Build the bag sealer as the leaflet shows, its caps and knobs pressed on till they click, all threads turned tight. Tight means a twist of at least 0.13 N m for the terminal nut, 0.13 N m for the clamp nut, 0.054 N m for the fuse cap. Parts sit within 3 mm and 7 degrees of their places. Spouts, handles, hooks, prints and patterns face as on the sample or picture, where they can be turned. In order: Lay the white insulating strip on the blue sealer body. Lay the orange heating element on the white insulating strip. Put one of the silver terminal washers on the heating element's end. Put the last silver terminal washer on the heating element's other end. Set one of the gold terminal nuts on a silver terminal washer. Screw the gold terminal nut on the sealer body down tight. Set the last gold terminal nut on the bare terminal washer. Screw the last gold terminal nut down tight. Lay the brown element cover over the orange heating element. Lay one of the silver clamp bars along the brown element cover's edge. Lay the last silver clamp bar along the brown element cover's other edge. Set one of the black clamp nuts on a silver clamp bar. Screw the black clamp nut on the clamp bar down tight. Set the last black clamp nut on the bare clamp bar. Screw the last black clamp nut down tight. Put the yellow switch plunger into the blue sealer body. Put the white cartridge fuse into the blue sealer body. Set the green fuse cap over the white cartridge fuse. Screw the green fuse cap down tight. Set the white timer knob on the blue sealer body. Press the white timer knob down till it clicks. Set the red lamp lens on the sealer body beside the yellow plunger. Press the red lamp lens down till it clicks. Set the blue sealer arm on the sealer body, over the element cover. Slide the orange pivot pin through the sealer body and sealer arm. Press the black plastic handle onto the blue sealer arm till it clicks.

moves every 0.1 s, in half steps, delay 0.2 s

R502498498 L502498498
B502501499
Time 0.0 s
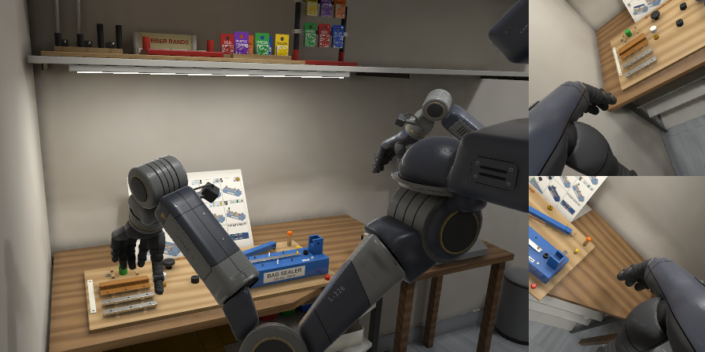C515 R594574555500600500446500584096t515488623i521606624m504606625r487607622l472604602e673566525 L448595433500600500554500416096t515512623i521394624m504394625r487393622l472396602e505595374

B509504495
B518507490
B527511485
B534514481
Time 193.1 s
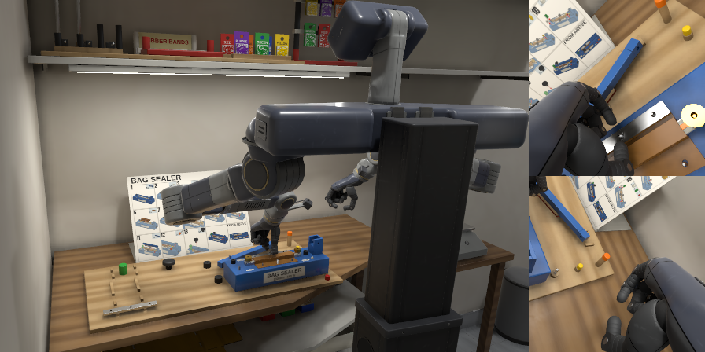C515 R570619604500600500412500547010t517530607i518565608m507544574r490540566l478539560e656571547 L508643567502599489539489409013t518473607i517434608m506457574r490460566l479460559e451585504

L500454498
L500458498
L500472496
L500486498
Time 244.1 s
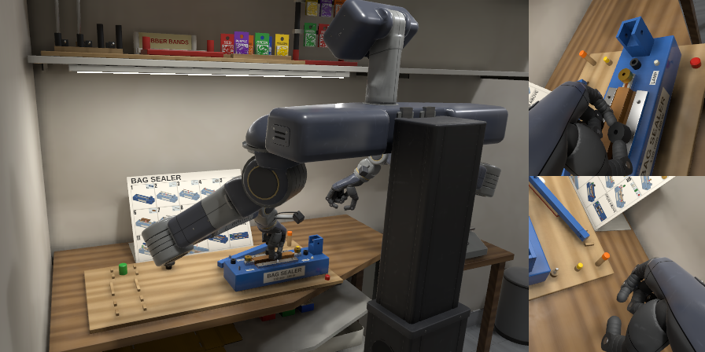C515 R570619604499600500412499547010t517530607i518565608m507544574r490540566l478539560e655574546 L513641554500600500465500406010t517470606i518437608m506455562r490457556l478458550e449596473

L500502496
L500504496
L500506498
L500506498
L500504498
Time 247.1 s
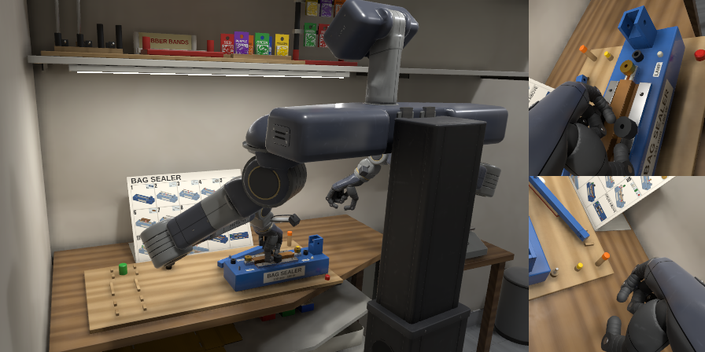C515 R570619605499600500412499547010t517530607i518565608m507544574r490540566l479539560e655574546 L510644554500600500465500406016t517474607i518431608m506457574r490459566l479461560e449596472

L530498489
L537498477
L535500467i500503499e506510498
L528500499e509502524
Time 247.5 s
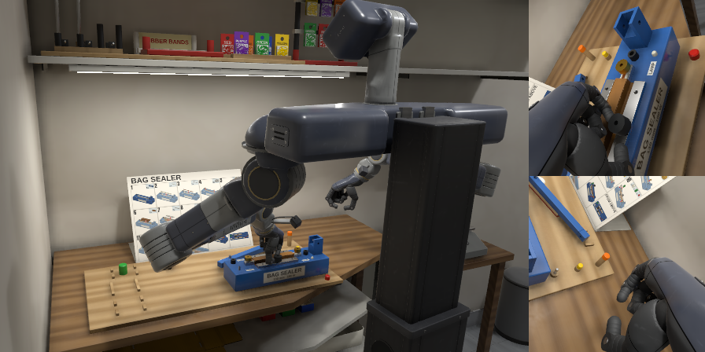C515 R570619605499600500412499547010t517530607i518565608m507544574r490540566l478539560e655574546 L513643552500600500465500406018t517474607i517428609m506457574r490459566l479461560e449598470

L519500539i501507498e516494553
L495500538i500502499
L473500517
L463498521i500499500
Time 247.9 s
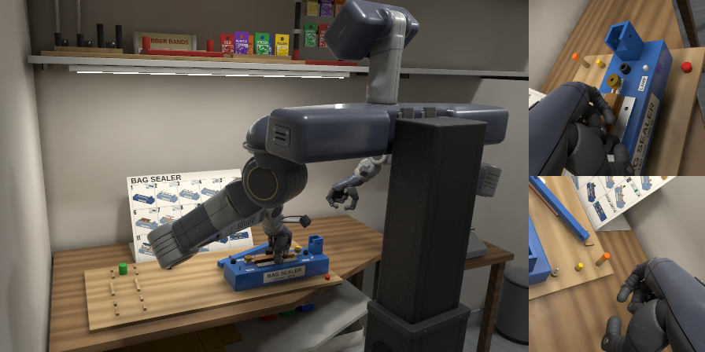C515 R570619604499600500412499547010t517530607i518565608m507544574r490540566l478539560e655574546 L518644554500600500465500406016t517475607i517432608m506457574r490459566l479461560e451598475

L463500529t496497499
L466500499t494495497
L479500461
L506500458t499499499
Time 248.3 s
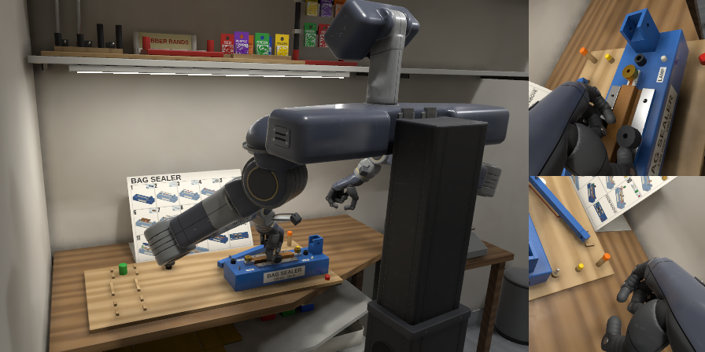C515 R570619604499600500412499547010t517530607i518565608m507544574r490540566l478539560e655574546 L511643558500600500465500406018t518477608i517432607m506457574r490459566l479461560e450596475

L529498477t501500500
L535498473t501501501
L533498467
L526500501i501506499e511500524
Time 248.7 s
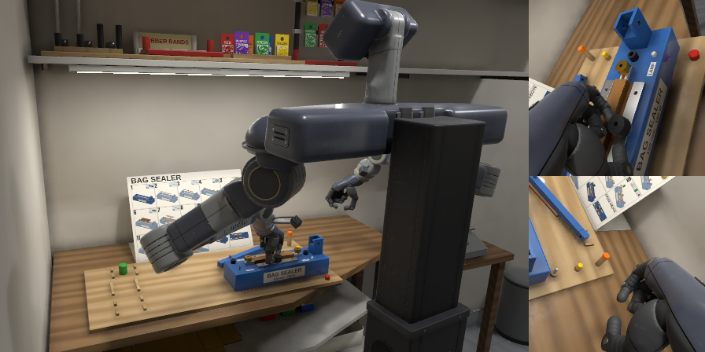C515 R570619605499600500412499547010t517530607i518565608m507544574r490540566l478539560e655574546 L513644552500600501465501406017t516474606i516428608m506457574r490459566l479461560e449598470

L516502541i501507498e514490553
L495500538i500502500
L473500517
L463498521i500499500
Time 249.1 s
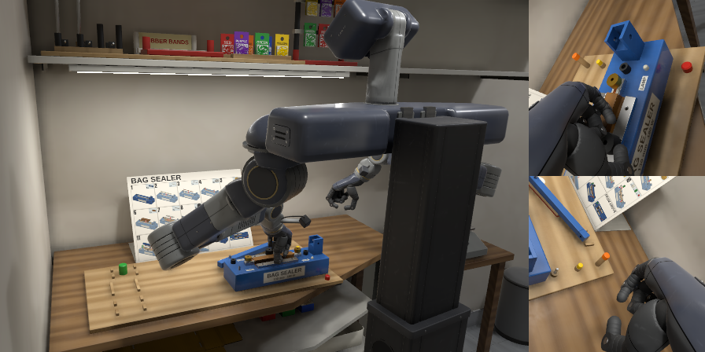C515 R570619604499600500412499547010t517530607i518565608m507544574r490540566l478539560e655573546 L518644555500600500465500406016t517475607i517432607m506457574r490459566l479461560e452599475

L463498529t497497499i500499500
L468500499t496495498
L480500459t497494497
L506500458t499499499
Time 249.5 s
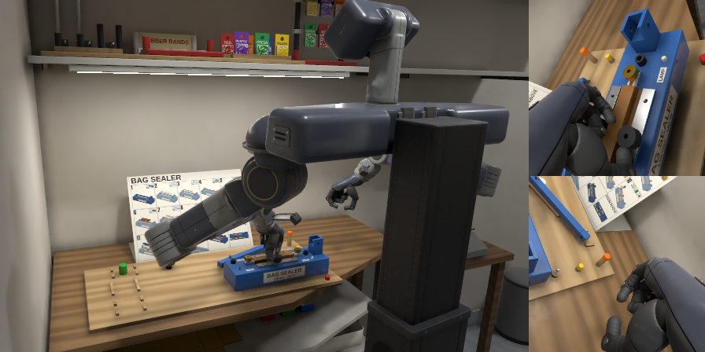C515 R570619604499600500412499547010t517530607i518565608m507544574r490540566l478539560e655574546 L511643558500600500465500406018t518477608i517432608m506457574r490459566l479461560e450597475

L529498477t501500500
L533498473
L533498467t501501500e506508498
L528500501t500501500i501507498e509502526
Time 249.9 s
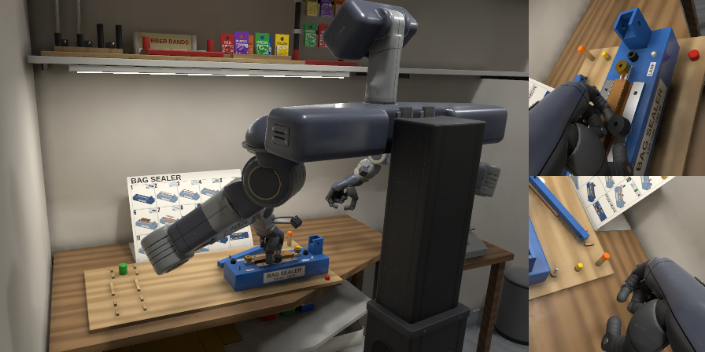C515 R570619604499600500412499547010t517530607i518565608m507544574r490540566l478539560e655574546 L513644552500600501465501406017t517474606i516428609m506457574r490459566l479461560e450599469

L518500543i501507498e516494553
L495500538i500502499
L471500515
L463500519i500499500
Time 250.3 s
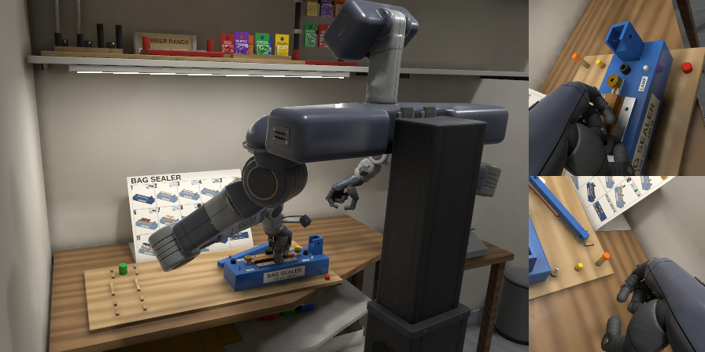C515 R570619604499600500412499547010t517530607i518565608m507544574r490540566l478539560e655573546 L518643555500600500465500406016t517475606i517432607m506457574r490459566l479461560e452599474

L461500531t496498500
L464500501t494496499
L477500461t496494497
L506500458t499498499
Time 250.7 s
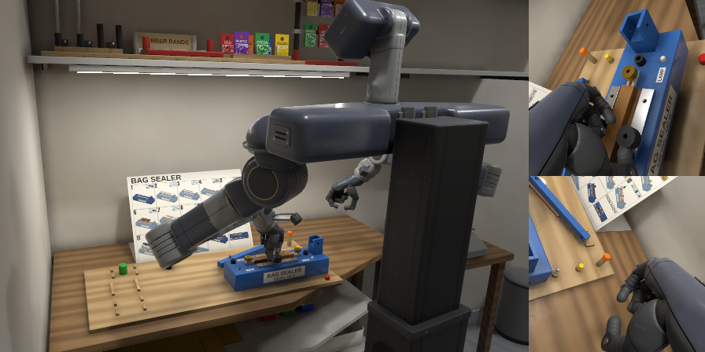C515 R570619604499600500412499547010t517530607i518565608m507544574r490540566l479539560e655573546 L511643558500600500465500406018t518477608i517432607m506457574r490459566l479461560e451597475

L529498477t501500500
L535498473e508508506
L533500467i500502500e506508500
L526500501i501506499e511504524
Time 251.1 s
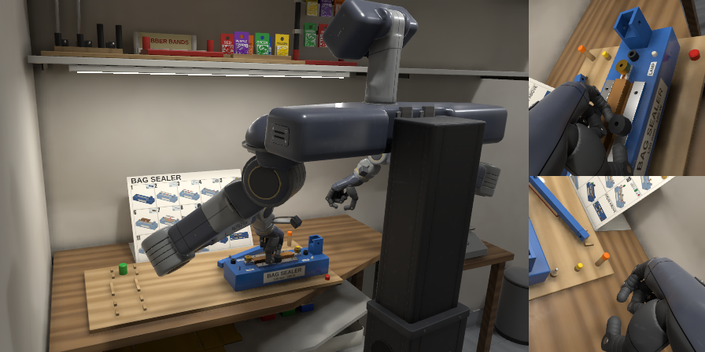C515 R570619605499600500412499547010t517530607i518565608m507544574r490540566l478539560e655573546 L513643552500600501465501406017t516474606i517428608m506457574r490459566l479461560e450599469

L516500541i501507498e516496551
L497500538i500502499
L473500517
L463498521
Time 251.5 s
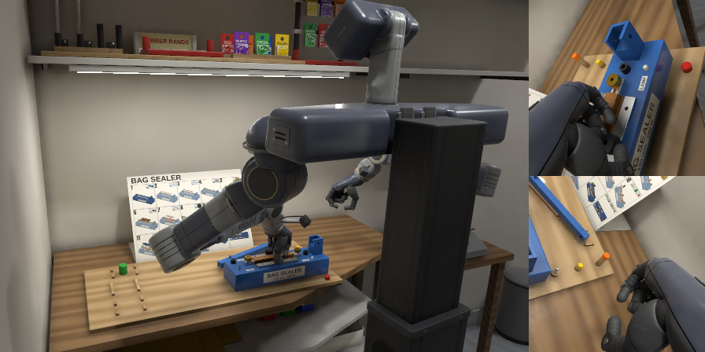C515 R570619604499600500412499547010t517530607i518565608m507544574r490540566l478539560e655574546 L518644555500600500465500406016t517475607i517432607m506457574r490459566l479461560e453600474

L461498529t496497499
L466500499t495495498
L478502459t496494497
L506500458t500499499
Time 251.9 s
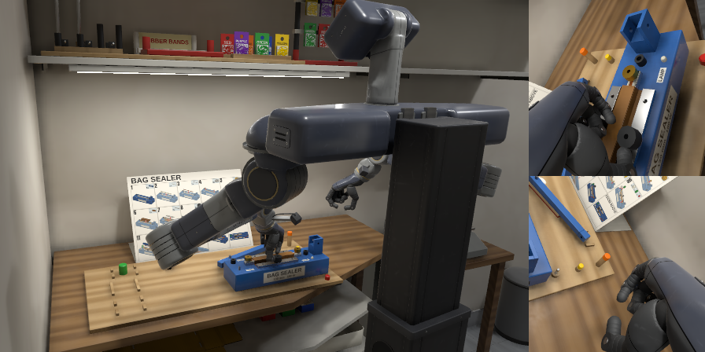C515 R570619604499600500412499547010t517530607i518565608m507544574r490540566l478539560e655574546 L511643558500600500465500406018t518477608i517432607m506457574r490459566l479461560e451598474

L529496477
L535498475e508506506
L533500465
L525500487
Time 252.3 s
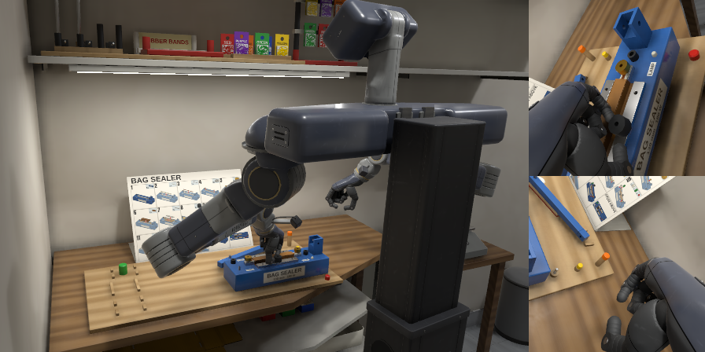C515 R570619605499600500412499547010t517530607i518565608m507544574r490540566l478539560e655574546 L513643552500600501465501406017t517474606i516428608m506457574r490459566l479461560e451600469

L513500519i501507498
L491500526
L473500519i500500501
L478498509i500499501
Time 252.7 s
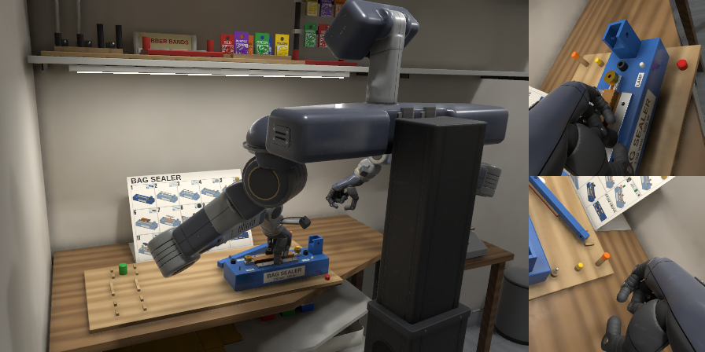C515 R570619604499600500412499547010t517530607i518565608m507544574r490540566l478539560e655574546 L517644552500600500465500406016t517475606i517432607m506457574r490459566l479461560e453601471

L492498500
hold
hold
L486500501
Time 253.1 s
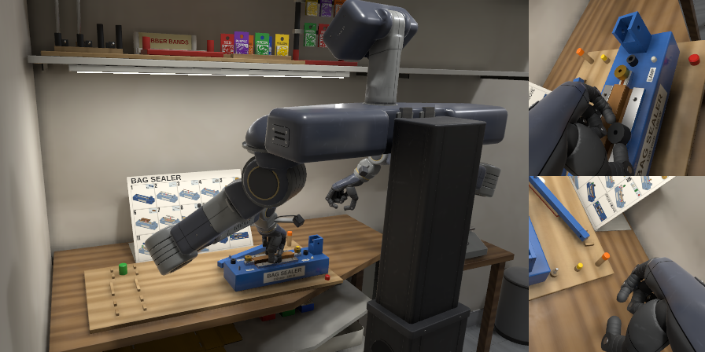C515 R570619605499600500412499547010t517530607i518565608m507544574r490540566l478539560e655574546 L514644554500600500465500406016t517474606i517432608m506457574r490459566l479461560e451600471

L474502505
L476500493
L489498480
L511500480
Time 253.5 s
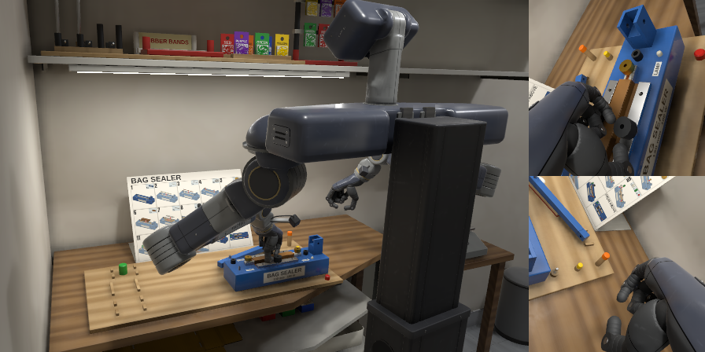C515 R570619605499600500412499547010t517530607i518565608m507544574r490540566l478539560e655574546 L510644554500600500465500406016t517474606i517432608m506457574r490459566l479461560e451599470

L528500489
L537498477i500501499e508506506
L535498467
L528500499i501506498
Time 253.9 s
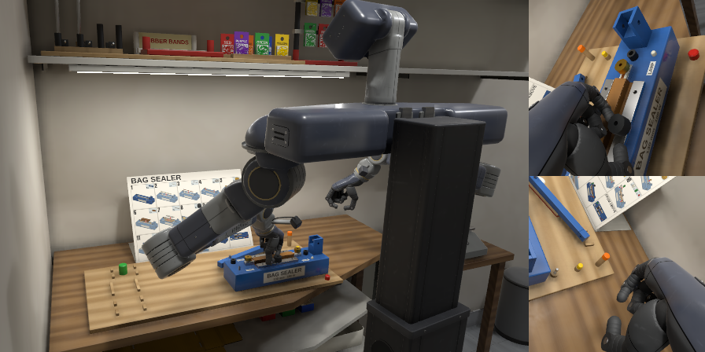C515 R570619605499600500412499547010t517530607i518565608m507544574r490540566l478539560e655574546 L513644552500600500465500406018t517474606i516428609m506457574r490459566l479461560e451600468

L518500541i501507498
L497500538i500502500
L473500517
L463498521i500499500
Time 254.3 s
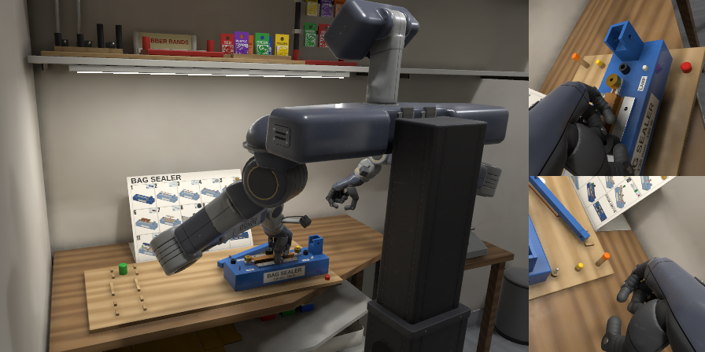C515 R570619604499600500412499547010t517530607i518565608m507544574r490540566l478539560e655574546 L518644554500600500465500406016t517475606i517432607m506457574r490459566l479461560e453601473

L461500529t496498500
L460502501t493496499
L473502465t493494497
L505500462t498498499e495506470
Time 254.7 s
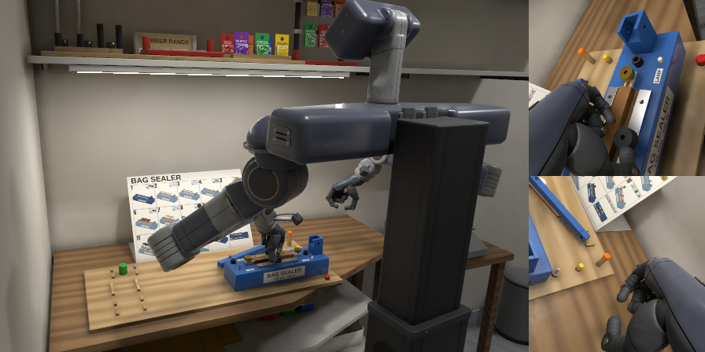C515 R570619604499600501412499547010t517530607i518565608m507544574r490540566l478539560e655574546 L512644557500600500465500406019t519478608i517432607m506457574r490459566l479461560e452599474

L529496477t501500500e506504504
L535496473e508508502
L531500465
L526502501i501506499
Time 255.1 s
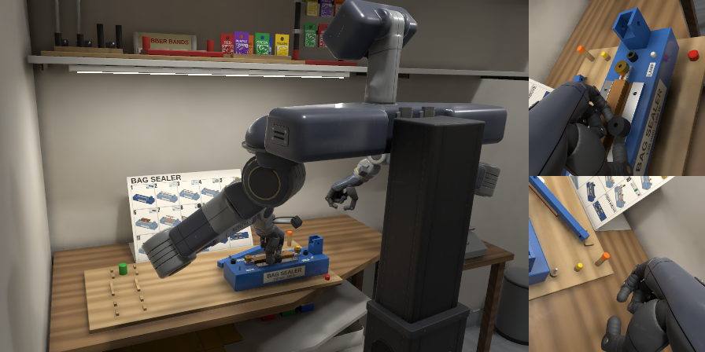C515 R570619605499600500412499547010t517530607i518565608m507544574r490540566l478539560e655574546 L513644552500600500465500406017t516474606i517428608m506457574r490459566l479461560e451601469

L518500543
L495500538i500502500
L473500515i500499500
L465498519i500499500
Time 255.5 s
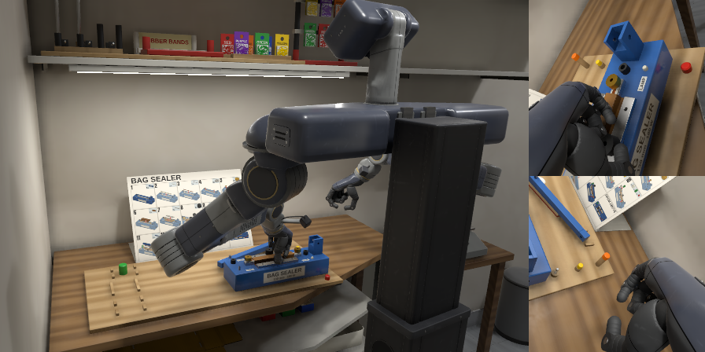C515 R570619604499600500412499547010t517530607i518565608m507544574r490540566l478539560e655573546 L518644555500600500465500406016t517475606i517432608m506457574r490459566l479461560e454602473

L461498529t496498499
L462500501t493496498
L473502465t492494497e484502451
L503502460t498498499
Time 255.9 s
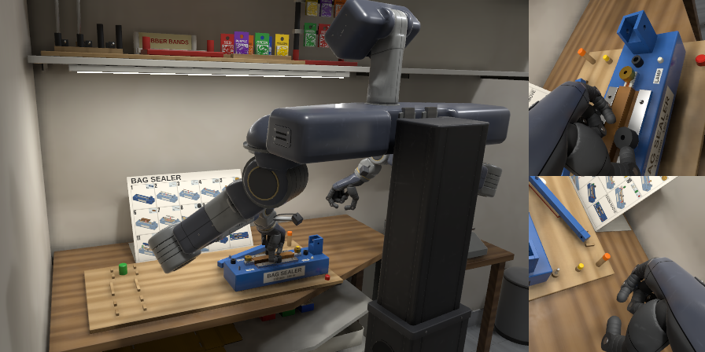C515 R570619604499600501412499547010t517530607i518565608m507544574r490540566l479539560e655573546 L512643557500600500465500406019t520478608i517431608m506457574r490459566l479461560e453600474

L529498477
L535496473t502501500
L531498467
L526500501i501506498
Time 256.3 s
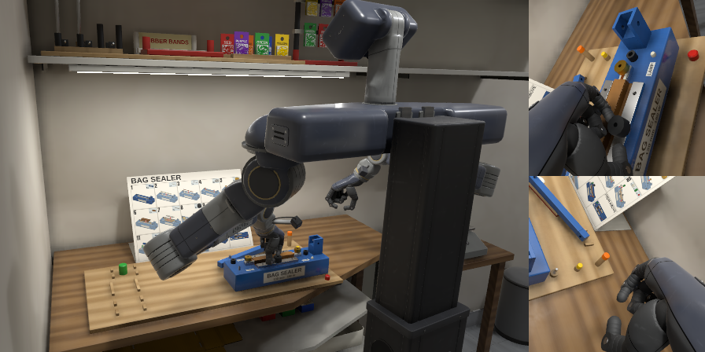C515 R570619605499600500412499547010t517530607i518565608m507544574r490540566l478539560e655574546 L513644552500600500465500406017t516474606i517428609m506457574r490459566l479461560e452601468

L518500541i500507498
L497500538i500502499
L473500517
L463498521i500499500
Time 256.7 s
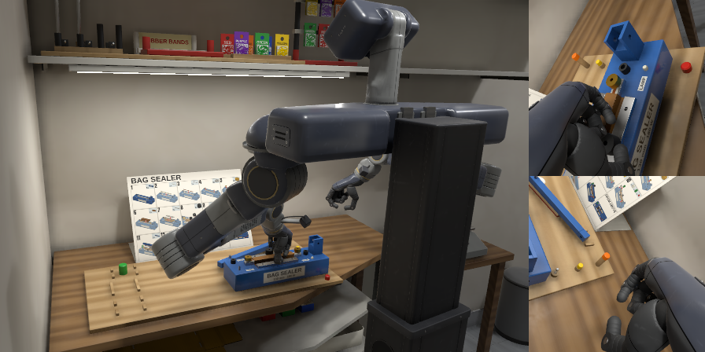C515 R570619604499600500412499547010t517530607i518565608m507544574r490540566l478539560e655573546 L518644555500600500465500406016t517475606i517432607m506457574r490459566l479461560e455603473

L461498529t496498500
L462502499t493495499e485492481
L473502463t493493497
L505500462t498498499
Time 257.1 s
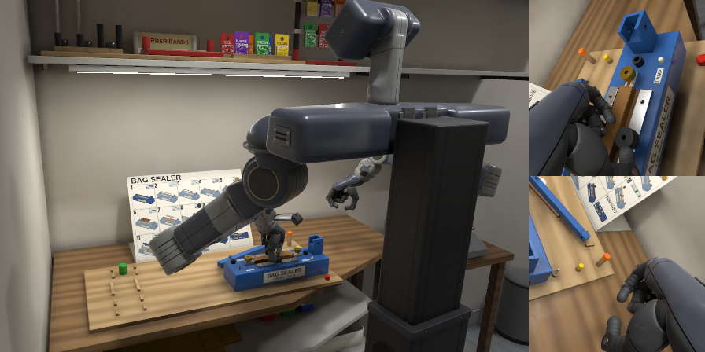C515 R570619604499600501412499547010t517530607i518565608m507544574r490540566l478539560e655573546 L512643557500600500465500406019t519478608i517432607m506457574r490459566l479461560e453601473

L531496479t501500500
L535498473
L531500465t501501500i500502500
L526500501i501505499
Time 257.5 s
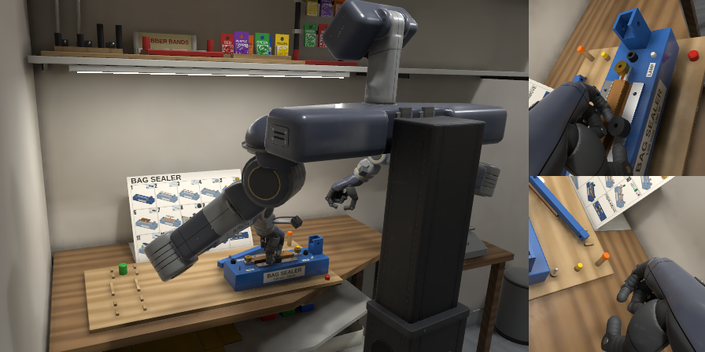C515 R570619605499600500412499547010t517530607i518565608m507544574r490540566l478539560e655574546 L513644552500600500465500406017t516474606i517429608m506457574r490459566l479461560e452602468

L516500543i501506499
L495500538
L475500515i499500500
L463498521i500499500
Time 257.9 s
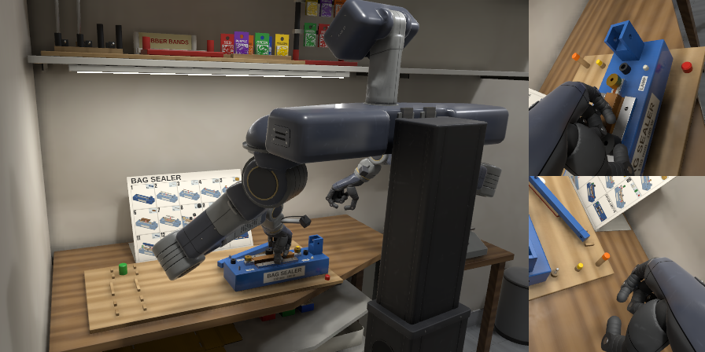C515 R570619604499600500412499547010t517530607i518565608m507544574r490540566l478539560e655574546 L518644555500600500465500406016t517475606i517432608m506457574r490459566l479461560e455603473

L461498529i500499500e488482510
L462502499t493495498e485490483
L475502463t494493497
L505500460t499498499
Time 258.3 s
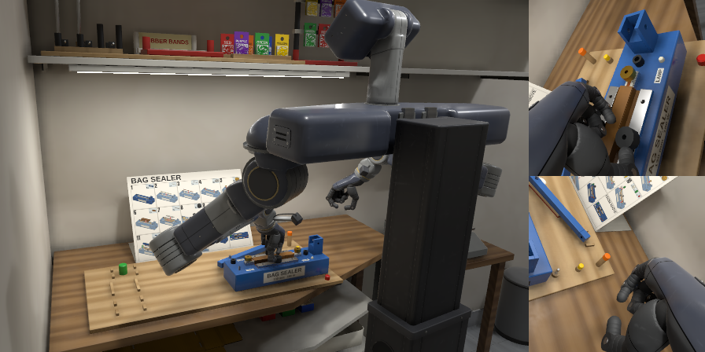C515 R570619604499600501412499547010t517530607i518565608m507544574r490540566l479539560e655574546 L511643557500600500465500406019t519478608i517431608m506457574r490459566l479461560e453601473

L529498477t501500500
L535498473
L533498465
L528500501i501506498
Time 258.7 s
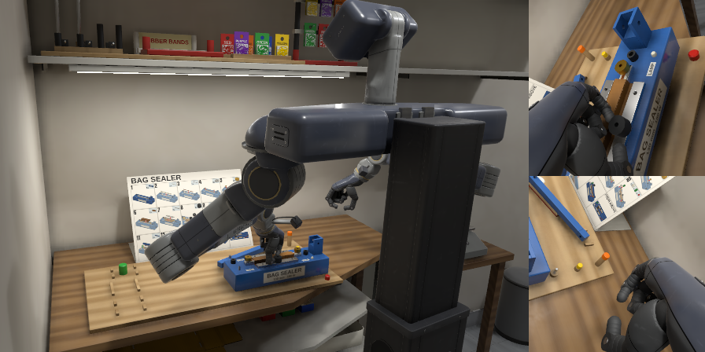C515 R570619605499600500412499547010t517530607i518565608m507544574r490540566l479539560e655574546 L513644552500600501465501406017t516474606i516428609m506457574r490459566l479461560e452603468

L516500543i501507498
L495500538i500502499
L475500513i500499500
L476498501
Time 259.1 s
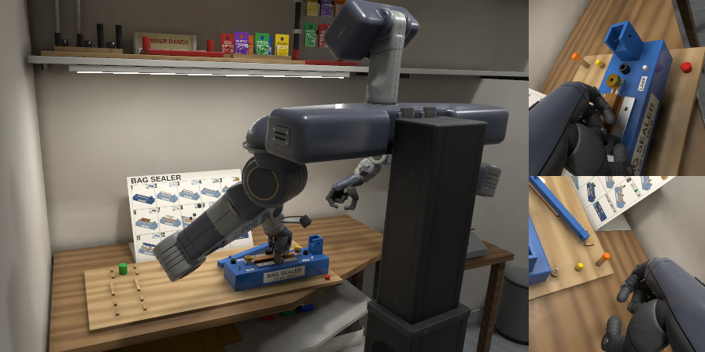C515 R570619604499600500412499547010t517530607i518565608m507544574r490540566l478539560e655574546 L518644555500600500465500406016t517475606i517432607m506457574r490459566l479461560e456604472

L484500499
Lt495498499
L492500502t494498499
hold
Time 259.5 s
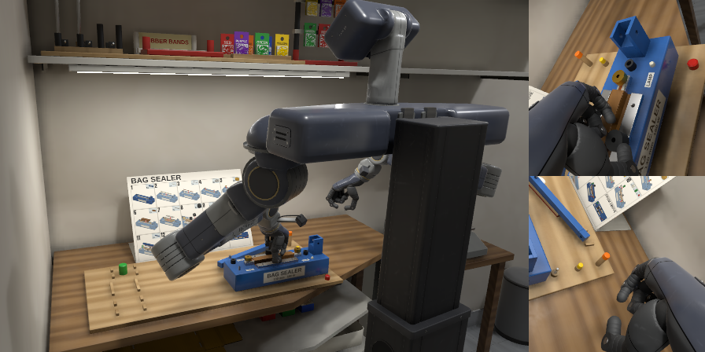C515 R570619604499600500412499547010t517530607i518565608m507544574r490540566l478539560e655574546 L516644555500600500465500406017t521476607i517431607m506457574r490459566l479461560e455603472

L485500515t493497499
L473500533e491482520
L466500513t492495497
L467502473t492492496
